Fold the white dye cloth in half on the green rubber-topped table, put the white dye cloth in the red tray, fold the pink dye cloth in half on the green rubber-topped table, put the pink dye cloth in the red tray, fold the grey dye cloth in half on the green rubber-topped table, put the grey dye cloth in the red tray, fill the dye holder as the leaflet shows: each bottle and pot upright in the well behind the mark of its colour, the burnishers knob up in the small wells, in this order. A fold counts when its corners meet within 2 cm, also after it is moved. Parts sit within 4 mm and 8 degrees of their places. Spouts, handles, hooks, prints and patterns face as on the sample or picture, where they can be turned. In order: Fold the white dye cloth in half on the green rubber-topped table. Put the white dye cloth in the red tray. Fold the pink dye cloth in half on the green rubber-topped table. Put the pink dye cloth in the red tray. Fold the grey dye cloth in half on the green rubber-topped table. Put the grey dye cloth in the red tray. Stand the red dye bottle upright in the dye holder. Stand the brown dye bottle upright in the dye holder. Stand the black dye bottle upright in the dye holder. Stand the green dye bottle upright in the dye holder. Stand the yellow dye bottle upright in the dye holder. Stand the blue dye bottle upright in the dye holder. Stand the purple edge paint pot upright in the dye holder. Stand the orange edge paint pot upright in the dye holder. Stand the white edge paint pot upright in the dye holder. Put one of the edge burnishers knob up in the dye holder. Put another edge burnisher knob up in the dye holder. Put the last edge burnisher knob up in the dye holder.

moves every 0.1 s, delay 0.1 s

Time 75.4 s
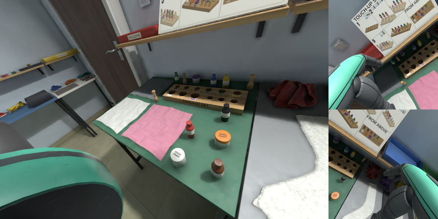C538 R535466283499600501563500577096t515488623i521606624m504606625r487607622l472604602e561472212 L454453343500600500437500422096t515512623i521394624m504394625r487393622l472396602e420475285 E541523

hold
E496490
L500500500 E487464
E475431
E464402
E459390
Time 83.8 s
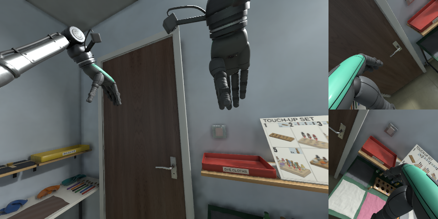C495 R533492312499600500547500588096t515488623i521606624m504606625r487607622l472604602e567500245 L441479355500600500454499411096t515512623i521394624m504394625r487393622l472396602e416496286 E527489

E436590
E421613
E417618
E427605
E449574
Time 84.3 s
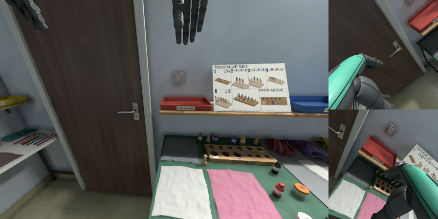C522 R509486314499600500519500598096t515488623i521606624m504606625r487607622l472604602e561494260 L408473328500600499483499402096t515512623i521394624m504394625r487393622l472396602e405490254 E508517

hold
hold
hold
hold
hold
hold
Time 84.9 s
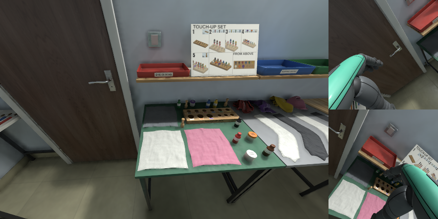C537 R496480321499600500501500600096t515488623i521606624m504606625r487607622l472604602e557488276 L395467317500600499500499400096t515512623i521394624m504394625r487393622l472396602e405484243 E500528

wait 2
L498499499501498500500
L494499498503496499500
L489500497505494497500
L484501496506491496500
L481503496507489495500e486508481
L480505497509488494500e483511477
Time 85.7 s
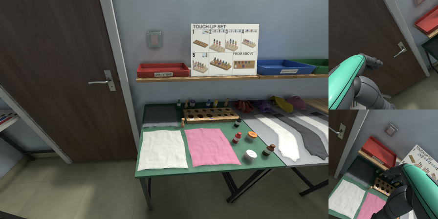C537 R496480321499600500501500600096t515488623i521606624m504606625r487607622l472604602e557488276 L390467316503600506509505401096t515512623i521394624m504394625r487393622l472396602e400486239 E500528

L479507498511487492500e480516475
L480510500513487489500e477521475
L483515503513489487500e476526476
L489519507514490485500e476532478
R500500500 L498522511515493483500e476537481
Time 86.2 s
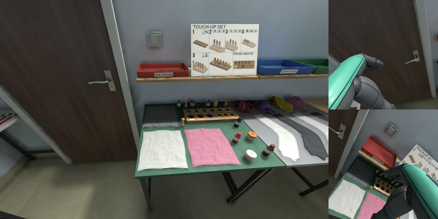C537 R496480321499600500501500600096t515488623i521606624m504606625r487607622l472604602e557488276 L380473317518594530535523409096t515512623i521394624m504394625r487393622l472396602e387499225 E500528

L508528516514496483500e477542487
L517540520510501485500e477548496
L523559524503506492500e479553507
L527577526496510502500e483555518
L532588526491514511500
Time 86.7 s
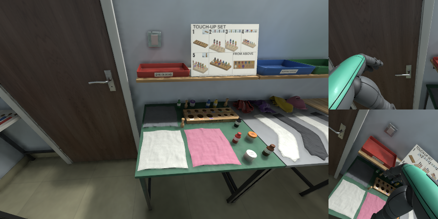C537 R496480320499600500501500600096t515488623i521606624m504606625r487607622l472604602e557488277 L388495328538581544541528413096t515512623i521394624m504394625r487393622l472396602e376525225 E500528

L539590526489516516500
L544590528489515515500e501548536
L544593531489511511500e507551540
L545597534488507507500e513552541
L546602532488504505500e517547535
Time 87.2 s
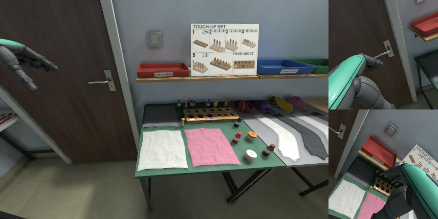C537 R496480320499600500501500600096t515488623i521606624m504606625r487607622l472604602e557488276 L409544343526595519514516402096t515512623i521394624m504394625r487393622l472396602e378552244 E500528

L553599525489503505500e521545532
L558589516491503505500e524541528
L563577508494505505500e527538524
L564566501496506505500
L562556496498506505500
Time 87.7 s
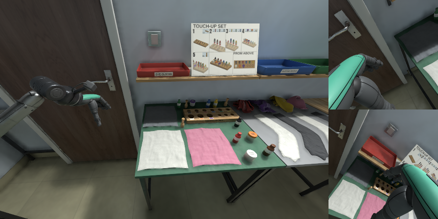C537 R496480320499600500501500600096t515488623i521606624m504606625r487607622l472604602e557488276 L436588351518598502506501400096t515512623i521394624m504394625r487393622l472396602e388569256 E500528

L558545493499507504500
L552535491500507503500
L545526491501506502500
L536519491501504502500
L526512493501503501500
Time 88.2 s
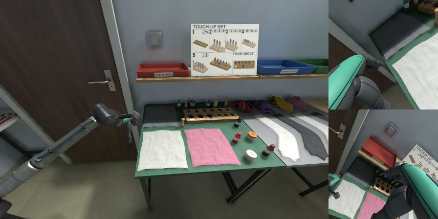C537 R496480321499600500501500600096t515488623i521606624m504606625r487607622l472604602e557488276 L467612347511599498493499400096t515512623i521394624m504394625r487393622l472396602e402584264 E500528

L516507495
L507503498500501500500
L502501499500501500500
hold
hold
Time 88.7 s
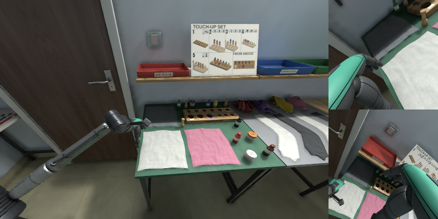C537 R496480321499600500501500600096t515488623i521606624m504606625r487607622l472604602e557488276 L473615346510599499490500400096t515512623i521394624m504394625r487393622l472396602e404585264 E500528

hold
hold
L499499500
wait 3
R500500501
R501503504
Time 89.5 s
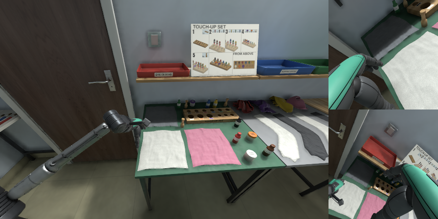C537 R496480321499600500501500600096t515488623i521606624m504606625r487607622l472604602e557488276 L473614346510599499490500401096t515512623i521394624m504394625r487393622l472396602e404585264 E500528

R502508509500499501500
R503514515499498501500
R504520521498498501500e507516514
R505525527498498502500e508522518
R506531531499498503500e511527521
